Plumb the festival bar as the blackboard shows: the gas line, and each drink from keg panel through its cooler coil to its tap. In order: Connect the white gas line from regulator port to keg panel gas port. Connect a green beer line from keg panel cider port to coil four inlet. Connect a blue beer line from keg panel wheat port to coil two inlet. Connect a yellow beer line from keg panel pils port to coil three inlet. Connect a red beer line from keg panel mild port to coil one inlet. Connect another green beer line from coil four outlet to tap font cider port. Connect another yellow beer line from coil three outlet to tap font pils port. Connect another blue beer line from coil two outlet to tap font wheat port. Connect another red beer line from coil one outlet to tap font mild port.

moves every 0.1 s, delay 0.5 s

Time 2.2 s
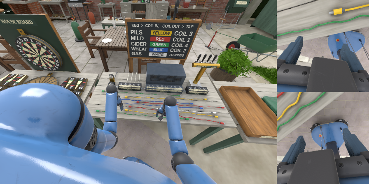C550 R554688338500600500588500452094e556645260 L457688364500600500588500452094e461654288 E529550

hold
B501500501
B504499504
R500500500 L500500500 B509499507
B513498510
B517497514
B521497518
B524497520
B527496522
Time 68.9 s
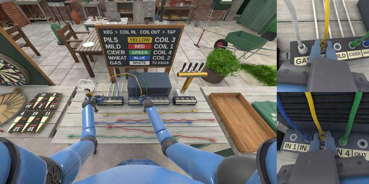C550 R511698396478559578596501527015e547650275 L418698395521560577597500475015e436648277 E500550

R500521500 L500521500
R500520500 L500520500495500501500
R500513500 L500513500
R500506500 L500506500
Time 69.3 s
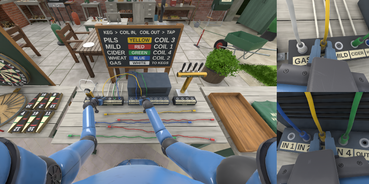C550 R510702397478557579596501527015e546649278 L418702397521558579597500475015e434648280 E500550

R500502500495500499500 L500501500
R500499500 L500498500
R500498500
hold
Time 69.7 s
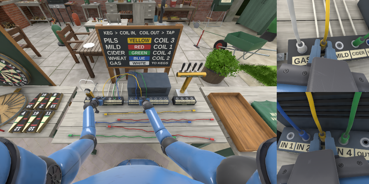C550 R510702398478556580596500527015e546650279 L417702397521557580597500475015e434648280 E500550

hold
R500498500500500500514 L500498500500500500514
hold
hold
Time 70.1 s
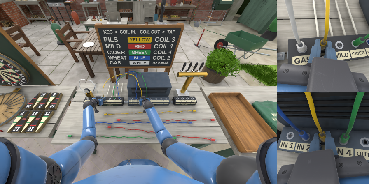C550 R511701395478560577596500527015e547650275 L418701395520560577597500475015e436648277 E500550

L500499499
R500501499
hold
R502498493 L499498493
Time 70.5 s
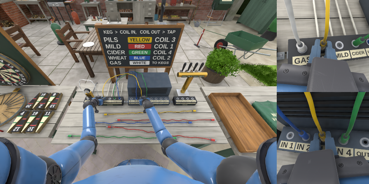C550 R511701396478560577596500527023e547650276 L418701395520560577597500475022e436648277 E500550

R506495482 L496495482
R511493471498498498500 L495493472498502502500
R517491464495495494500 L497491466495505507500
R523493462492493491500 L500492466493508510500
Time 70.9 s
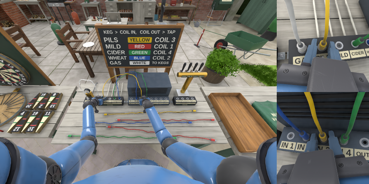C550 R511701396478560577596500527029e547650276 L418701395520560577597500475029e436648277 E500550

R528496464490492489500 L503496469491510512500
R532498465489492488500 L505498471490510513500
R536499465489491487500 L508499473490510513500
R539499464489491487500 L510499473490510513500
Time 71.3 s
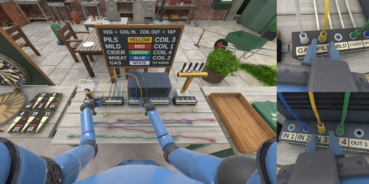C550 R515698384478564574595497530029e551653265 L417698384520564574596503471029e438652268 E500550

R543499463489492488500 L512499473490510513500
R545500464489492488500 L513500473490510513500
R547501465489492488500 L514500475490510512500
R548501466489492488500 L515501477490510511500
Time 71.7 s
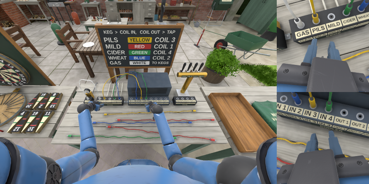C550 R529697368482578561589486543029e555656254 L419696371517577561588516456029e441654262 E500550

R548501467490492489500 L515502478491509511500
R549502468490492489500 L514502478491509512500
R550502468490493489500 L515501479491509512500
R550502469490493488500 L515502479491509511500
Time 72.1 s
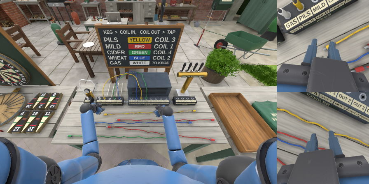C550 R548696352491589545580479557029e557656247 L424696359509588547576524440029e445655257 E500550

R551502470490492488500 L515502480491509511500
R552503470489492489500 L516502481491509511500
R552503471489493488500 L516503482491509511500
R553503472490493488500 L515503483491509512500
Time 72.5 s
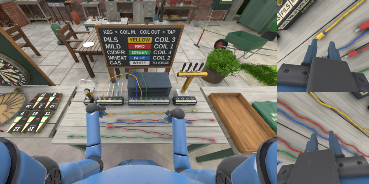C550 R567697340499594533570477568029e558656243 L430697350499594535564527428029e447656253 E500550

R553504473489492488500 L515503483491509512500
R553504474489492487500 L516504483491509512500
R553505476489491487500 L515505484490510513500
R551505478489491487500 L514506486490510513500
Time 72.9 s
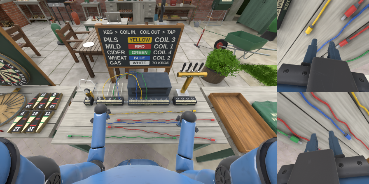C550 R592698325514597518556477580029e557656241 L438698341485596522547526415029e450656250 E500550

R549506481489492487500 L513506488490510512500
R545507484489492487500 L511507490490510512500
R540508487488491487500 L510508492490510513500
R533508490489491487500 L508508495491509512500
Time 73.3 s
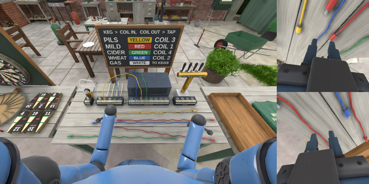C550 R615700314530595506541482589029e557656242 L445700333468594511529521406029e451656249 E500550

R526509494491492489500 L505509496492508511500
R517510497493494491500 L503510498493506508500
R510510499495496494500 L501510499495504505500
R505507499497498497500 L500508499498503503500
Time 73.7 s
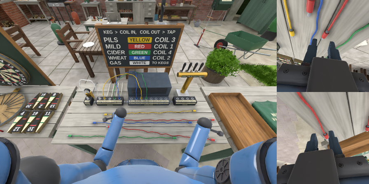C550 R634703306547588495526491596029e559656245 L450703329451587503511510401029e453656251 E500550

hold
R500500500
hold
hold
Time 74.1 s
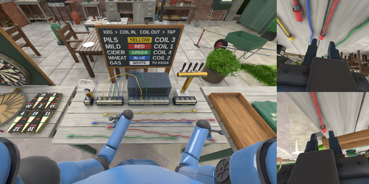C550 R642706304558581491517499599029e560656246 L451706328441581500501501400029e455656254 E500550

R508501498 L492501501
R517503497 L484502501500501499500
R522506497 L479506500500502499500
R522510497 L478511501500503500500
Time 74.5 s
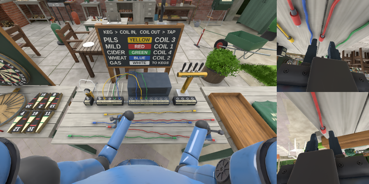C550 R643708304560580490516500599029e560656246 L451708328439580500499500400029e455655254 E500550

R517515497 L483515501500503500500
R510517498 L490517500
R504514499 L496515500
R501510500 L499510500
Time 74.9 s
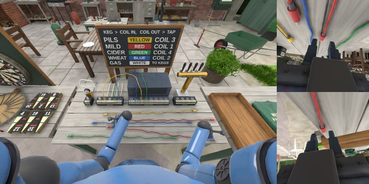C550 R649709303559580490516500599029e563656248 L445709328440580501497500400029e453656252 E500550

R500506500 L500505500
R499502500 L500502500
L500501500
R500500500
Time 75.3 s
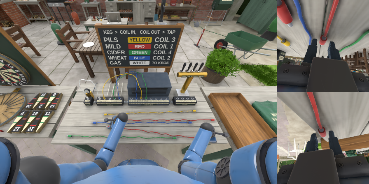C550 R654716302559580490516500599029e565656251 L440716328440580503495499400029e452656251 E500550

hold
R500500500500500500471 L500500500500500500471
hold
hold
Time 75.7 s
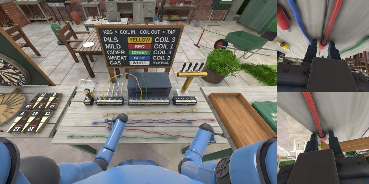C550 R654718303560580490516500599029e565656251 L440718328440580503495500400029e453656251 E500550

hold
hold
hold
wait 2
R498491501502501502500 L500491500502498498500
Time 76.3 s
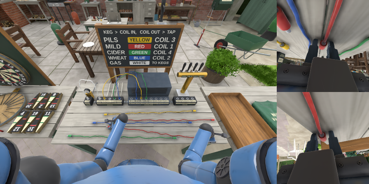C550 R654718303560580490516500599016e566656251 L440718328440580503495500400016e453656251 E500550

R496482502504503504500 L500481501504496495500
R492477503507506507500 L501477502506494492500
R488475505509508510500 L501476503508491489500
R486475507510508512500 L501475504509490487500
R483476509510508512500 L501476505509490487500
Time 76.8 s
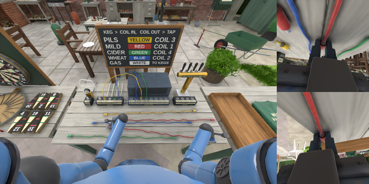C550 R654716303559581491517499599015e565656251 L440716328441581503496501400015e452656250 E500550

R480477510510508512500 L501477506509490488500
R478477511510508512500 L501477507509490488500
R477477512510509512500 L501477507509490487500
R475477512510509512500 L500476508509490487500
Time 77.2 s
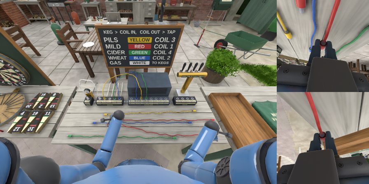C550 R649706305546589496528490596015e566656251 L441706330455589507509512401015e451656248 E500550

R473477513511508511500 L500476508509490488500
R471477514511508511500 L500477509509490488500
R469477514510508512500 L500477509509490487500
R467477515510508512500 L499476510509490487500
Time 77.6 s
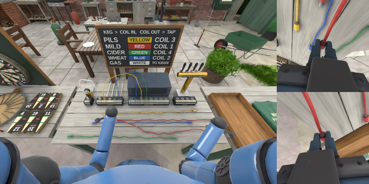C550 R639695310530595506542482589015e566656251 L441696332471595514528522407015e450656246 E500550

R466476516510508512500 L499476510509490487500
R464475517511508512500 L499475511509490487500
R462475518511509512500 L498475511509490488500
R460475519510509512500 L498475511509490488500
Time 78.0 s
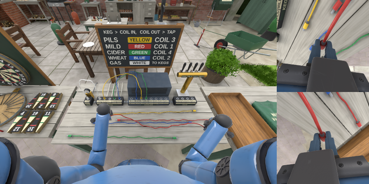C550 R627685316515597519557476579015e566656251 L441685336487596524547528416015e450656247 E500550

R457474520510508512500 L498474511510491487500
R455474520511508512500 L497473512510491487500
R454474520510507511500 L497473512509491488500
R454474520510507511500 L497474512508491489500
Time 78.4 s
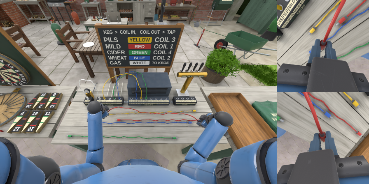C550 R613676322502595531569476569015e565656250 L441675341499594535562528427015e449656249 E500550

R454475520509507510500 L497475512507492490500
R454476520508506509500 L497475512507493490500
R454476521508506509500 L496476512507493491500
R453476520508506509500 L496477511506493492500
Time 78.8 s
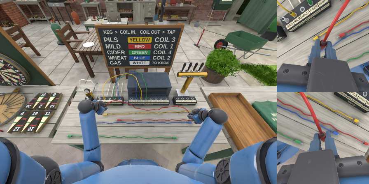C550 R591663332490588547581480554015e561656248 L440662346511586550578523443015e448656252 E500550

R453476520507505507500 L496477511506494492500
R453477520507504507500 L496478511506494493500
R453478519506504506500 L496479511505495494500
R453479519505504506500 L496479511504496494500
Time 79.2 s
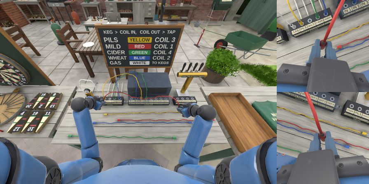C550 R570652340484579559589486544015e559656248 L438651352517578561588516455015e446655256 E500550

R452480519505503505500 L495480511504496494500
R452480519505503504500 L495481511504496495500
R453480519504503504500 L495480511504497496500
R453481518503502504500 L495481511503497496500
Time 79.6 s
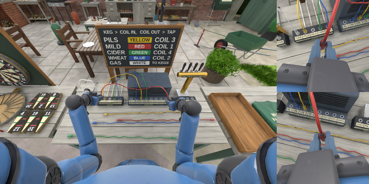C550 R550642348481572567593491536015e558656252 L436642357519570569593510464015e444654261 E500550

R452481518503501503500 L495482511502497497500
R453482519503501503500 L496483511502498498500
R453483519502501502500 L496484513502499498500
R453484520502501502500 L495484514502499498500
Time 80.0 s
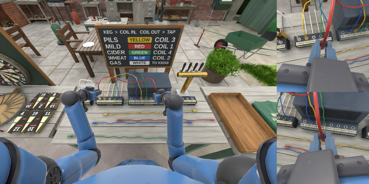C550 R528633357480566573595496530015e553654263 L434633362520564574595504470015e441653266 E500550

R453486522 L495485516501499498500
R456489524501501501500 L496489519501499499500
R469500530501501501500 L497500527501499499500
R483513536501500501500 L498513534
